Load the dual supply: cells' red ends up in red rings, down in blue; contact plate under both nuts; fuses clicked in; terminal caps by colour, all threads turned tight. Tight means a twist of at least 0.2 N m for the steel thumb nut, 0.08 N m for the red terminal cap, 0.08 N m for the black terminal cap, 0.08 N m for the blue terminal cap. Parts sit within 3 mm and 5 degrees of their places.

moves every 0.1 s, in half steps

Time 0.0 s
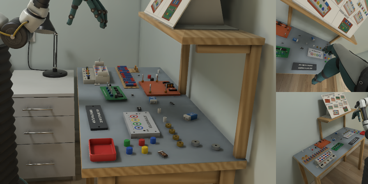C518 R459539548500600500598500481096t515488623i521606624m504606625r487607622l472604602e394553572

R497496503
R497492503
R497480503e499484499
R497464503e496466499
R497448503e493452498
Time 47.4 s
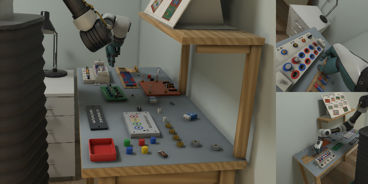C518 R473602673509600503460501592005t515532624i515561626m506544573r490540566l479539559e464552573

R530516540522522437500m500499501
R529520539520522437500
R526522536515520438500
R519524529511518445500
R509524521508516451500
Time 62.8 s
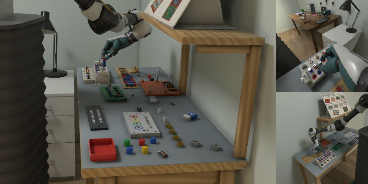C518 R465592662452573451429500570001t515535624i516558626m507545563r490543556l478542551e467541604

R511514442496486504500t501507498i501493498
R508514470499492501500t501506498i501494498m500500502r500500501l500499501
R503514489r500499502l501499502
R497510497m499500503
R497502500r500500502
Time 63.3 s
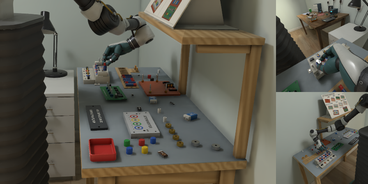C518 R467597654454571446424500564002t515534624i516559626m507545565r490542558l479541553e467542603

hold
hold
hold
hold
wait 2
R497494497
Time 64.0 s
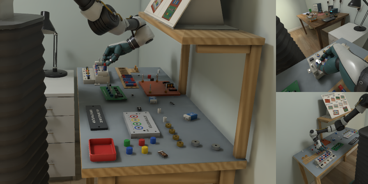C518 R467597654454571446424500564002t515534624i516559626m506545566r490542559l479541553e467542603

hold
R497496497
hold
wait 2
R500500497
R500506497
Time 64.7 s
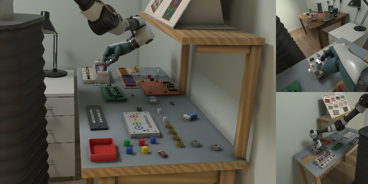C518 R468597654454571446424500564002t515534624i516559626m506545566r490542559l479541553e467542603

R497510497
R496520499
R497528500
R499528499
R497522497t502507499i501493498m500499501l500500501
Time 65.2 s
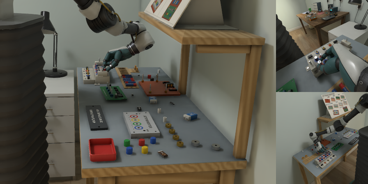C518 R468604654454571446424500565002t515534624i516559626m506545566r490542559l479541553e464541608

R497512497
Ri500493498r500499501
hold
hold
hold
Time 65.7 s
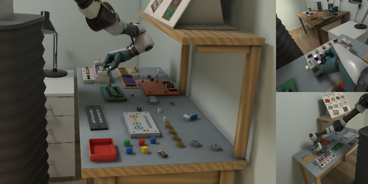C518 R468605654454571446424500564002t516535625i516559626m506544567r490541560l478541554e464540611

hold
R496494496
hold
hold
hold
Rt500504499i501496499
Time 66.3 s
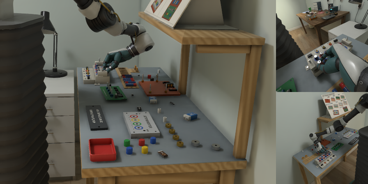C518 R468605654454571446424500564002t516534625i516559626m506544567r490541560l478541554e464541610

Rt500501500i500499500
Rt500498500i500502500
Rt500496500i499504500
R497496497
hold
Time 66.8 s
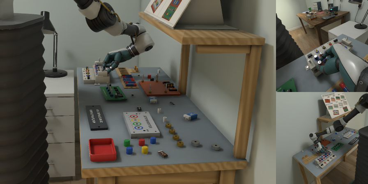C518 R468605654454571446424500565007t516531625i515562626m506544567r490541560l478541554e464540610

Rt500500499i500500499m500500502r500500502l500499502
Rm500501504l500499504
R496492499t499501500i500499500m500501504
R497488497m500501503r500500502l501499503
R500482497501502499500t500501500m500500502r500500502
R500474497504504496500m500500502r500500502
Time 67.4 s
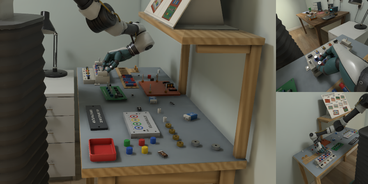C518 R468604654454571446424500565007t515531625i515562626m506545572r490541563l479539559e465541608

R496468499509506492500r500500502l500500501
R490468501514508486500m500500502
R486470505522512479500m500499501
R484478512527516471500m500499501r500499501
R484488518533520462500
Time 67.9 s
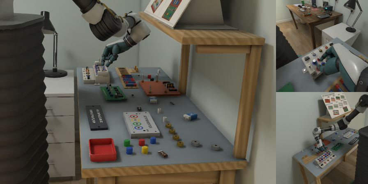C518 R466598656463585462430501571005t515532624i515562626m506544574r490541565l478539560e471545587

R485500525539524451500
R491508528544526444500
R501514527542526443500
R511518526538526444500
R522522523532526444500
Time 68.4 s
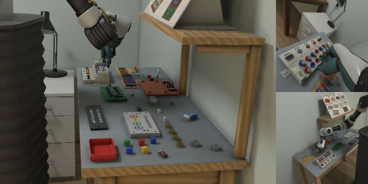C518 R467601664503600499449503586005t515532624i515561626m506544574r490540566l479539560e467550566

R531524520528528443500
R539524515524530441500
R545524512520528442500
R545524509517526445500
R541520508512524449500
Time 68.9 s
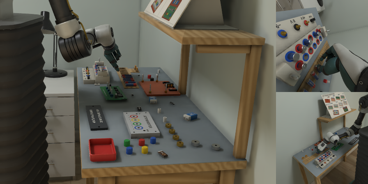C518 R480607668551585512473502596005t515532624i515561626m506544574r490540566l479539560e444562563

R530516505508518459500
R515510505502512473500
R507506502500506486500
R501500501
hold
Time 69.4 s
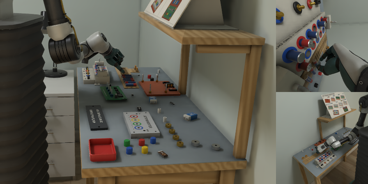C518 R485609669569572509483503598005t515532624i515561626m506544574r490540566l479539560e437564565

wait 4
R500500503
hold
hold
hold
R499510501
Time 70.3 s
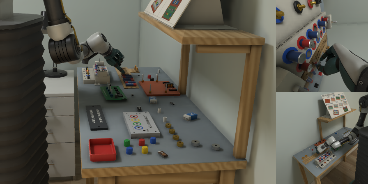C518 R485609669569572509483504598005t515532624i515561626m506544574r490540566l479539560e437564565

R497524503500498500500
R497526503
R499516501
R499508499
hold
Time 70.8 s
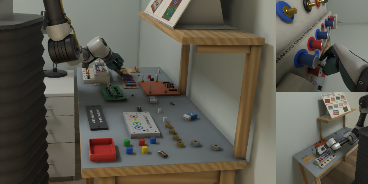C518 R485614669568572510482503598005t515532624i515561626m506544574r490540566l479539560e436565566

hold
hold
hold
Rt500505500i501494500
hold
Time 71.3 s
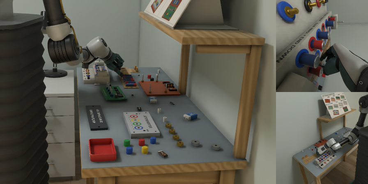C518 R485614669568572510482503598004t515533625i515561626m506544574r490540566l479539560e436565566

Rt500501500i501493500
Rt500504499i501495498
Rt501509497i502491496m500500498r500500499l500500498
Rt501514495i502488495m500500497r500500497l501500497
R499494501m500500497
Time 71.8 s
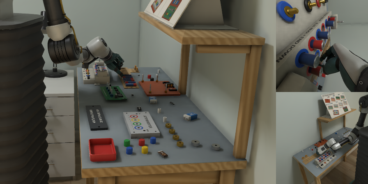C518 R485614669568572510482503598002t515534624i516558626m506544572r490540564l479539558e436565566

R499488501t501512496m500500497r500500497l501501497
R499474501498500507500m500500497r500500497
R497462503497502520500m500500497l500500498
R490454510494502539500t501511497i502489496m500500497r500500497l500500498
R478450515490502556500t501509498i501490497m500500497l500500498
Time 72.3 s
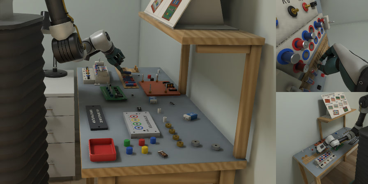C518 R484608670557582507483503598001t515534624i516558626m506544568r490540560l479540554e441563567

R469448519490500568500t501508498i501491497m500500497r500501497l500501498
R463452522489502575500t501510497m500500497l500501498
R461456523487502579500t501512496i502489496m500500497
R460458525487502582500t501513496m500501498r499501499l500501499
R461464523486502583500l500501499
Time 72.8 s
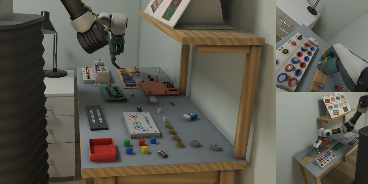C518 R473598675496600498482501598002t515534624i516558626m507544563r490541557l478541552e463553575

R464474523486502586500m500501499r499501499
R468482525487504587500
R477494519489504575500
R488508514492504555500r500501499
R493514507495502532500
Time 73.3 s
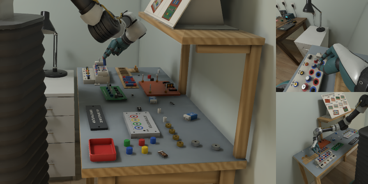C518 R464595680435575488483500599002t515534624i516558626m507545563r490542556l478542551e469546589

R496512501
R497506497500500503500t502511496r500501500
Rt501508498i501493498
Rt501506499i501495499m500499501r500500501l501499501
Rm500499503r500499502l501499502
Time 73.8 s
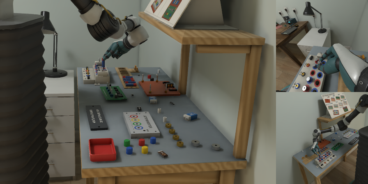C518 R464597680430571488483500599003t516534625i516558626m507545563r490543556l478542551e468546592

Rr500499502
R499498499r500499502l500500502
R500500497501500501500
R500504497503500503500
R500510497
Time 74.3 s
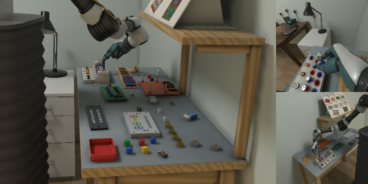C518 R464597680429570489483499599002t516534625i516559626m507544566r490541559l478541554e468546592

R499520499
R497528500
R497528500
R497524497m500500501
R497514497
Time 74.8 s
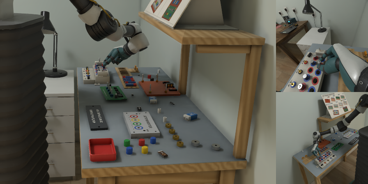C518 R464605679429570489483499599002t516534625i516559626m507544566r490541559l478541554e465547596

hold
hold
hold
hold
hold
R499496499
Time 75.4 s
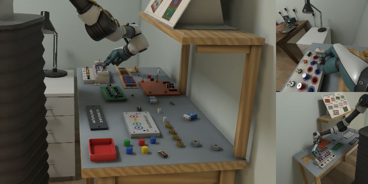C518 R464605679429570489483499599002t516534625i516559626m507544566r490541559l478541554e465547596

hold
hold
Rt500505498i500494498
Rt500502499i500497499
Rt500499500i500501500
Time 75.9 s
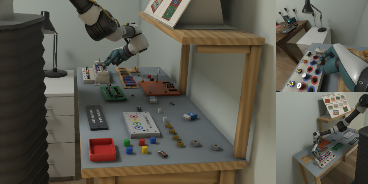C518 R464605679429570489483499599003t516533625i516559626m507544566r490541559l478541554e465547596

Rt500498500i500503500
Rt500497500i500504500
Rt500497500
Rt500499500m500500502r500500502l500500501
R497490497t500501500m500498504r500500503l500500502
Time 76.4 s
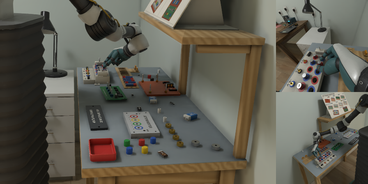C518 R464605679429570489483499599008t515530625i516563626m507544568r490541560l478541554e465547596

R497484497i500499500m500499504r500500504
R500474497502500493500m500499504l501498503
R500464497503500483500r500500502l501498503
R506462489503500466500i499499499m500500502r500500502l501499503
R513466479507500449500m500501502l500500502
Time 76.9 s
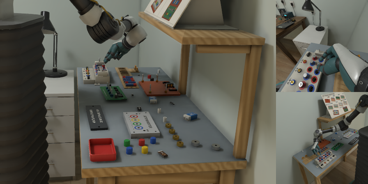C518 R466599678443581490483500599005t516531625i515561626m507543573r490541564l479539559e468547588

R522474471510500435500
R529484464511498422500r500499501
R532496461513498418500
R533504462513498418500r500499501
R533514462511498420500
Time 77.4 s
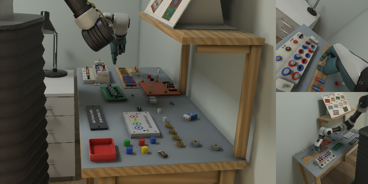C518 R477598669507600500482501598006t515531625i515561625m507544574r490540566l478539559e466551569

R535522464511500422500
R533532465510500424500
R527538471508500431500
R517544478507500438500
R509538486504498455500
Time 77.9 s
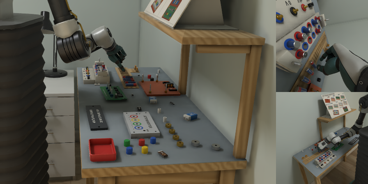C518 R486606662562578508484503599006t515531625i515561625m507544574r490540566l478539559e445561558

R500530492502498470500
R499514499
hold
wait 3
R499498501
R497500503
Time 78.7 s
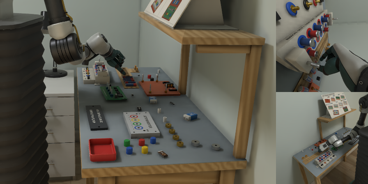C518 R486609661569572509483503599006t515531625i515561625m507544574r490540566l478539559e440563558

hold
hold
R499496501
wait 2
R499502501
R500508503
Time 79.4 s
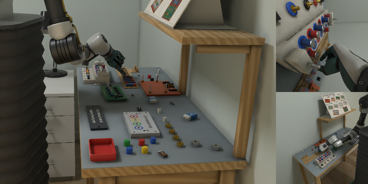C518 R486610662569572509483503599006t515531625i515561625m507544574r490540566l478539559e439563558

R500514503
R499518501
R497520500
R497516500
R497508500
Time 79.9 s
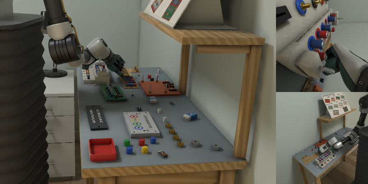C518 R486614662569572509483503599006t515531625i515561625m507544574r490540566l478539559e438563559

hold
hold
Rt499506499i500496500
hold
Rt500503500i501495500
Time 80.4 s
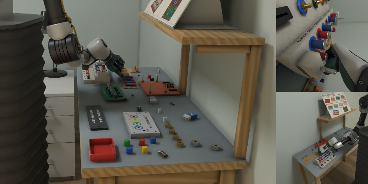C518 R486614662569572509483503599003t515534624i516560626m507544574r490540566l478539559e438563559

Rt501503499i501497499
Rt501507498i501493498m500500498r500500498l501500499
Rt502512496i502490496m500500497r500500497l501500497
Ri501489496m500500497
R499492501t502512496i502489496m500500497r500500497l501500497
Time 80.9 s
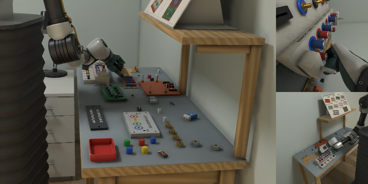C518 R486614662569572509483503599001t515534624i516558625m507544571r490540563l479539557e438563559

R499482501m500500497r500500497
R497462506498508510500m500500497l500500498
R493444510497520525500t501512497m500500497r500500497l500500498
R478430518499532545500
R466428522500542561500m500500497r500501497l500501498
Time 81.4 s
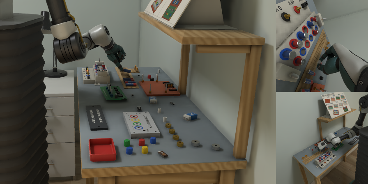C518 R484605663556583501495502600001t515535624i516558625m507544567r490540559l479539554e442563562

R456434523506546569500
R453442523510548571500m500500497l500501498
R452452519517548570500m500501498r500501499
R452460513521548568500
R452472508528548567500
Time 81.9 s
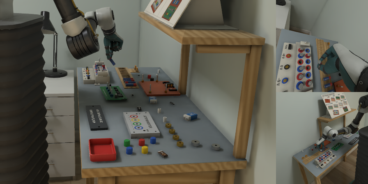C518 R470592668495600501536501593002t515535625i516559625m507545563r490541557l479541551e452559567

R450480506534550564500m500500499r499501499l500501499
R450494500543552562500
R453508498546550556500
R466526494540542545500
R479538495532530533500
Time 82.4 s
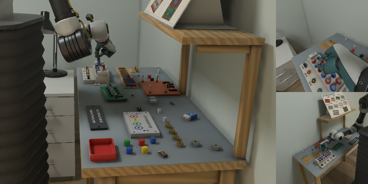C518 R457593670456576548574500568002t515535625i516559625m507545562r490542556l478542551e448558552

R489534497519516517500
R497520500
R499508501
hold
hold
R499496501
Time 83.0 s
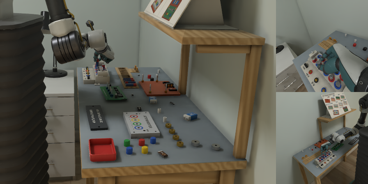C518 R456597670455571554577500564002t515535625i516559625m507545562r490542556l478542551e443560549

R499496501500502500500
R500498500
R499502499500500503500
R499508499
R497514500499500501500
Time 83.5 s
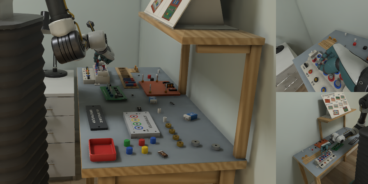C518 R457598670454570554577501564002t515535625i516559625m507545562r490542556l478542551e443559549

R499522501
R499530501
R499530501
R497524500
R497512500t502512496r500501499
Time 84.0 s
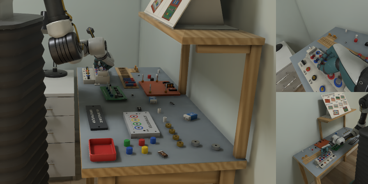C518 R456605670454570554577501564002t515535625i516559625m507545562r490542556l478542551e440561550

hold
hold
Rt502509497i501491497
Rt500503499i500496499
Rt500499500i500501500
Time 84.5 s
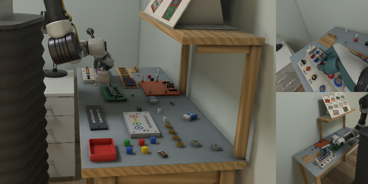C518 R456605669454570554577501564002t515534624i516559625m507545562r490543556l478542550e440561550

Rt500498500i500503500
hold
hold
R499496501t500499500m500500502r500499502l500499501
R499492501m500499505r500499504l501498505
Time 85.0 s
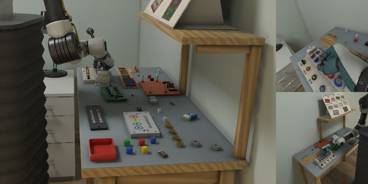C518 R456605670454570554577501564006t515532624i516562625m507545564r490542557l478541551e440561550

R499486501m500497506r500497504l500499504
R501472501493494493500i499500500m499499507r500499505l501498504
R507460502483484486500l500499504
R518456499471470473500m500501504r500500502l501499504
R533460494461458457500m500500502r500500502l500501503
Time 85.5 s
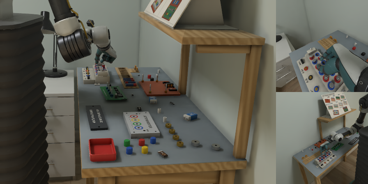C518 R459598669457580541570501572006t515532624i515562626m506543571r490541562l478539558e448559552

R541472488457452447500m500500502r500500502l501500502
R546486484459452443500m500500502r500500502
R546496481466452439500r500500502
R546504478472452436500r500500502
R543512475476452434500
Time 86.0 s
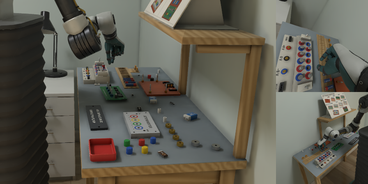C518 R474597662503600497530502595006t515532624i515562626m507543574r490540566l479539560e455557561

R544518474480452433500
R543526473487452432500
R542534471493452432500
R532540475498458438500
R522542479502464448500
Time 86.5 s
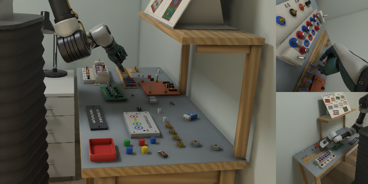C518 R486605655559581502492503600006t515532624i515562625m507543574r490540566l479539560e447559554

R510534487504474463500
R503524494503484477500
R499512501
hold
R499498501500500500500
